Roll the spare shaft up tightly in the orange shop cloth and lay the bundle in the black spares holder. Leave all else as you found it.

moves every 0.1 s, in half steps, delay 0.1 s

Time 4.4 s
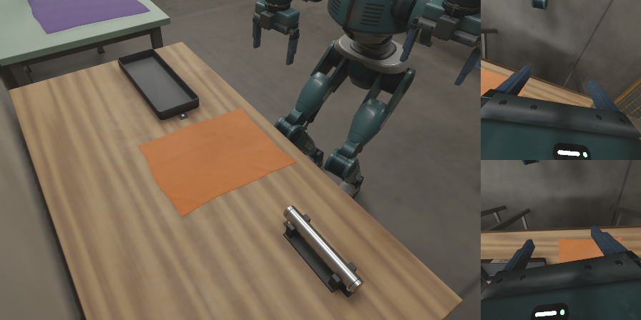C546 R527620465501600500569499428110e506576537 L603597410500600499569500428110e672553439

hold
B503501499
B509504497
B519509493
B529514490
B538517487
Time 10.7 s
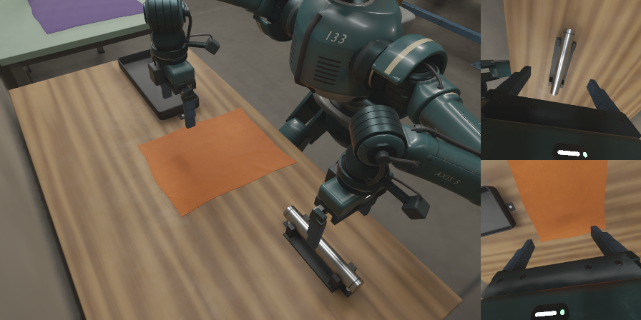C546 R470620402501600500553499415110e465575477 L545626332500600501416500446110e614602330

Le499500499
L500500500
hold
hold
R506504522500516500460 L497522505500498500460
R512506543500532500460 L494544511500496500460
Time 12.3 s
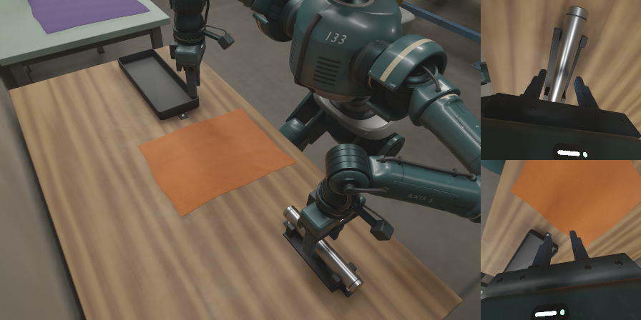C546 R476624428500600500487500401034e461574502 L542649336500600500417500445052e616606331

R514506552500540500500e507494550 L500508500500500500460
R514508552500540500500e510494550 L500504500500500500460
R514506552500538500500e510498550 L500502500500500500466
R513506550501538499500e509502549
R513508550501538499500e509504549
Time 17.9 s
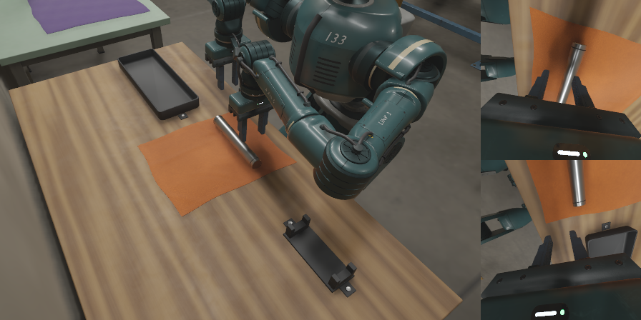C546 R498639451500600500414500448034e463572516 L514645410500600501414500448041e547602343

R539572481 L576540486
R520568490 L542564492
R507554496e492520473 L517562498
R501538499 L506546500500500500500
R500518500 L503524500
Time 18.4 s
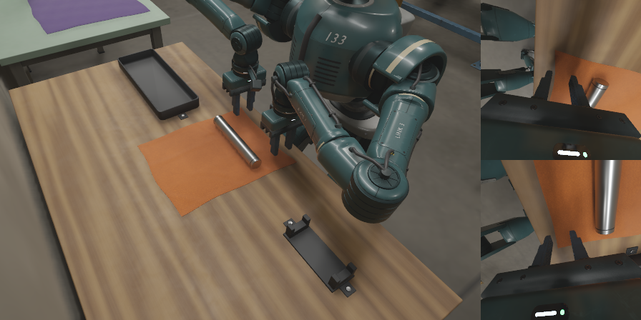C546 R507657446500600500414500448034e460578499 L530657407500600500415501448034e557609337

R500506500 L500510500
L500504500
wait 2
R500504500
R499508499
hold
R500508500
hold
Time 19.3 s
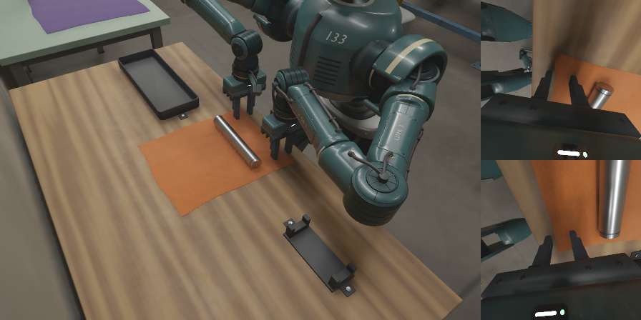C546 R507659446499600500414499448034e459578499 L530658407499600500415500448034e557610337

hold
R500506500
R499504499501500499491 L499504499500500497491
R495504497 L497504497
R493504495501500499482 L493504495500500500482
R495504497 L493504495
R493504498501500499492 L493504495501500499492
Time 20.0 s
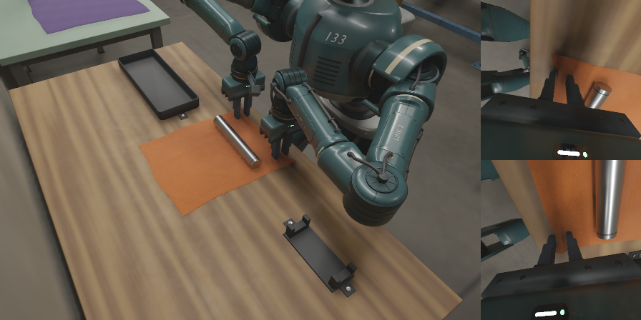C546 R506659446499600500414499449017e459578499 L529658406499600500415499448016e557610337

R490504495 L492504494
R492504497501500499495 L493504495500500497495
R490504495 L493504495
R492504497 L493504495
hold
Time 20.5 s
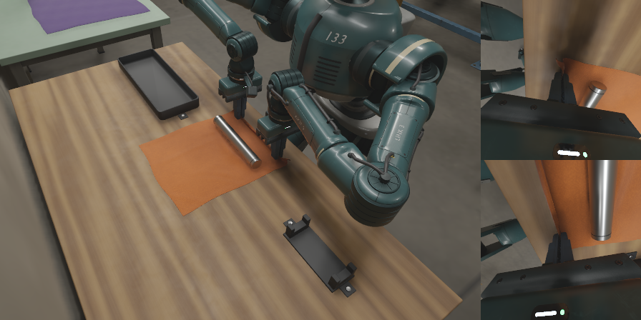C546 R504659444500600500414500448003e459579500 L527658405500600500415500448002e558610337

R497504500500500500500
hold
hold
R496480498503500495500 L495480497503500495500
R490456495506500489500 L492454494506500489500
R481444490509500484500 L481442488509500484500
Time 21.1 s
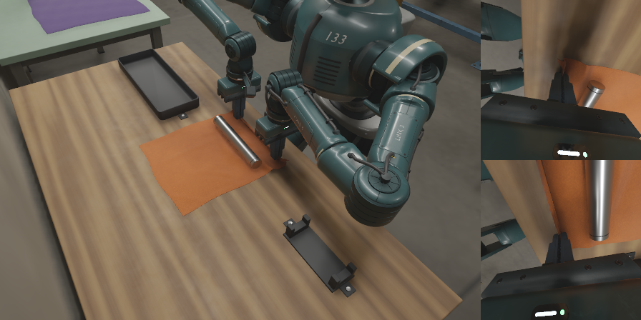C546 R503657444501600501414501448003e459579501 L526657404501600501415502448002e558609337

R471448486512500481500 L470446481510500481500
R459460478513500478500 L457458476513500478500
R455476473514500477500 L452472473514500477500
R455492473516500475500 L453492472514500474500e483484508
R457506476517500474500e493524466 L456506472516500473500e478486511
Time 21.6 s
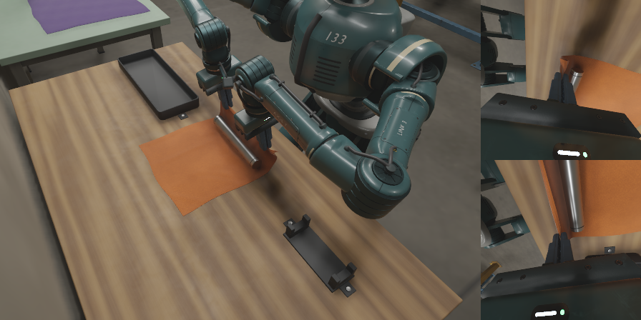C546 R495645439519597511417522450003e459579503 L518644399519597512417522449002e556605337

R466518482517500471500 L463516477516500473500e479506513
R474526486517500471500 L474526483516500473500e478510514
R485528492517500474500 L484532491516500473500e476506516
R493522498516500475513 L492526497514500474514e476500516
R497512500509500484500 L499514499509500484500
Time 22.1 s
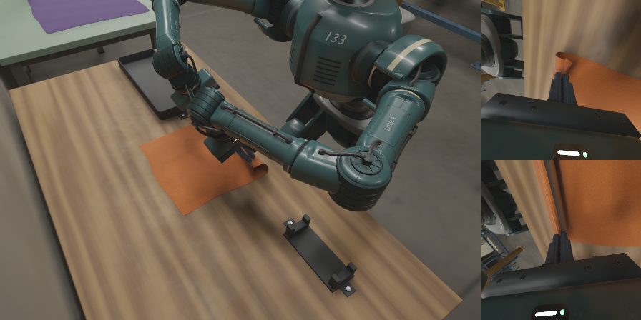C546 R487650434545585527427553456003e457590493 L509650394545585528428553456002e548605342

hold
R501500499 L500500500
R499498499500500503500 L497498497499500501500
R482478489495500510500 L482478489494500508500
R471458480491498516510e506462500 L470456478491500516540e500456500
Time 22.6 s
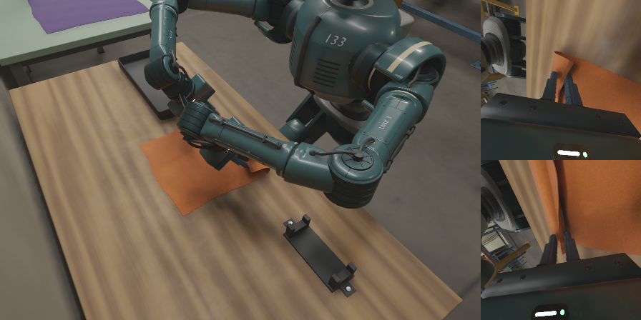C546 R486651434549582529430557458016e457590492 L508650393549582530430557457016e548604342

R487460479485488516500e506462495 L481458466489500521540e515452490
R514478482484476512500 L498476456489500518540
R528490483485472510500 L507486451489500518540
R529492482485470510500 L507484448489500518540
R529494482484470509500 L509484449489500518540
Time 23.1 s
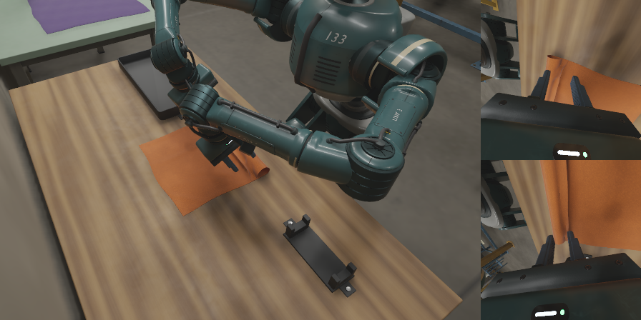C546 R486644429535590525431543442026e459584490 L506643384535591522422542453045e553596339

R529496482484470509500 L509484449491500516540
R529498482484472509500 L509484449491500516537
R531502481484472509500 L507482448491500516500
R531506481484472509500 L509482449489500518500
R530508479484470509500 L509482449489500518500e546484486
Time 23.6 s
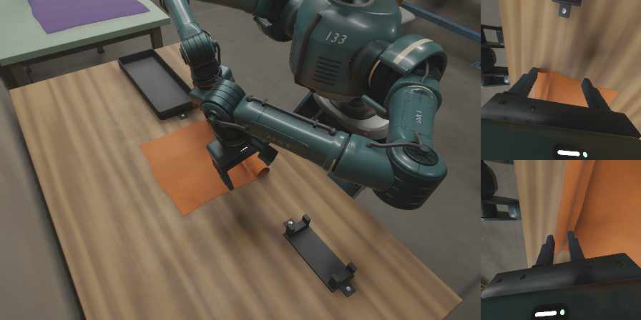C546 R494643424521596518447527420026e460582486 L508638371520597513417524450090e565594333

R528508480484470509500 L509482449489500518500
R528512480484472509500e508490482 L506484449491500516500
R529514482482472510500e508490482 L506484449491500516500
R528514483485472510500 L507484454489500515500
R518508490491482505500 L506488471492500509500
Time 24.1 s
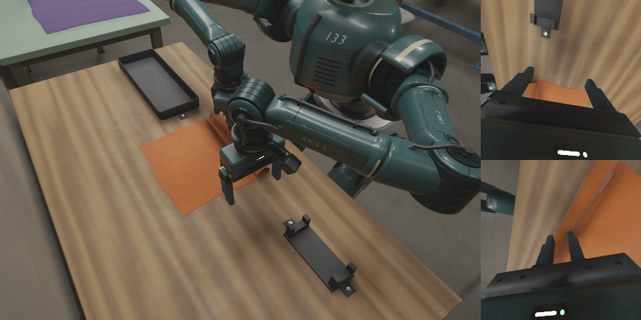C546 R502646419509599507469510405026e462580481 L510633357504600503415505448100e577591330

hold
hold
hold
R511520506
R514536509
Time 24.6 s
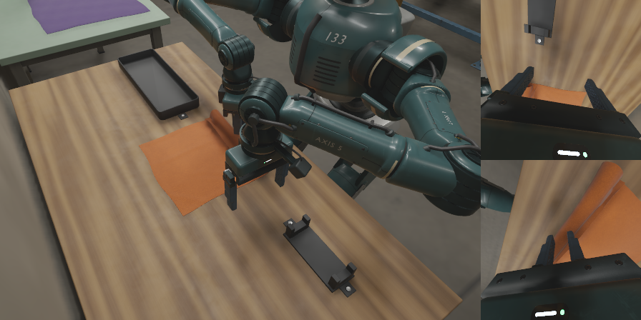C546 R504647418506600504477505403026e462580480 L511632353500600500415500448100e581591329

R484530491
R445512469
R425512457
R420512456
R422512457
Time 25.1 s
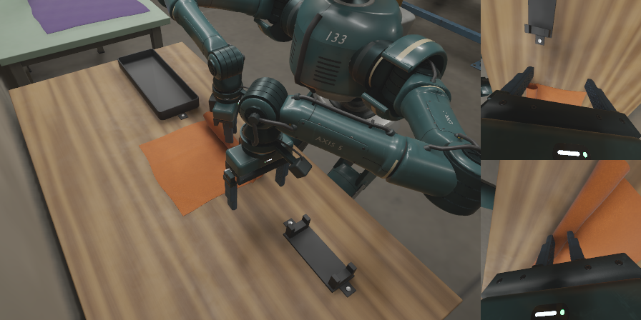C546 R497651413506600503476505403026e461584479 L511632353500600500415500448100e580591329

R427510460
R463494479
R508472506
R549468528e502468517
R570484542
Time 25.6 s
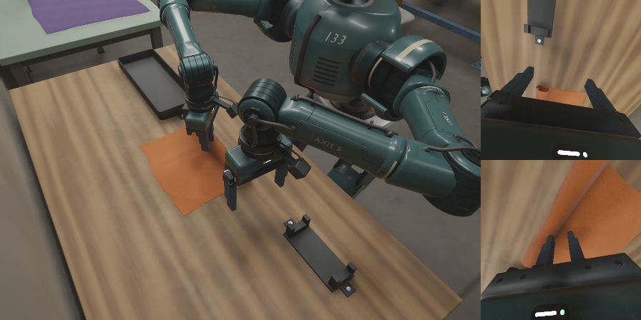C546 R485649407507600504477506403026e462586477 L511632353500600500415500448100e580591329

R562512536
R533530519
R485528492
R445512469
R425510457
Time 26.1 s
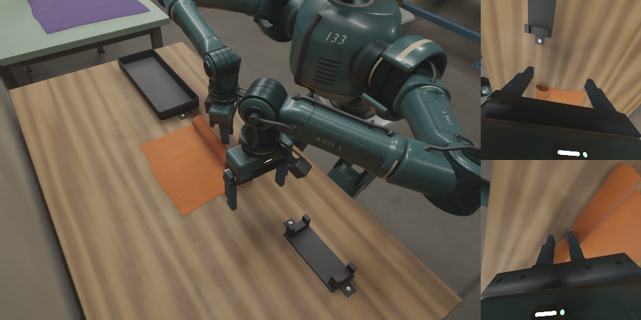C546 R496651413506600503477505403025e462584479 L511632353500600500415500448100e580591329

R422514457
R420514456
R427510460
R463494479
R505478503
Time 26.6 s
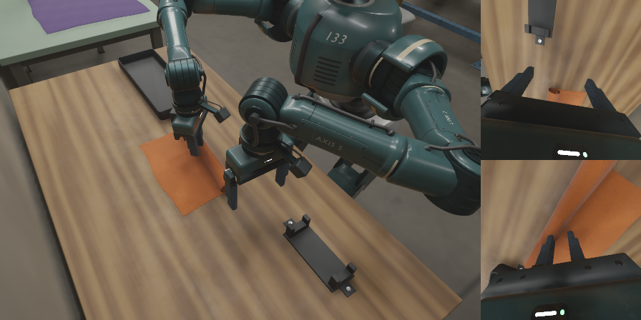C546 R476651401507600504476505403026e463588474 L511632353500600500415500448100e580591329

R540472524e499472520
R552480531
R536492522
R512498508
hold
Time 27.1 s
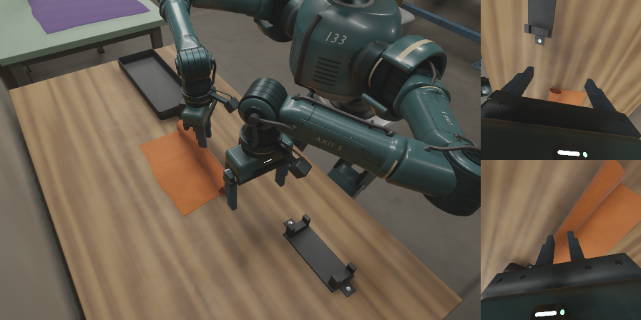C546 R483647406506600504477505403026e462584477 L511632353500600500415500448100e580591329

hold
R511520506
R516536509
R485530492
R446512470
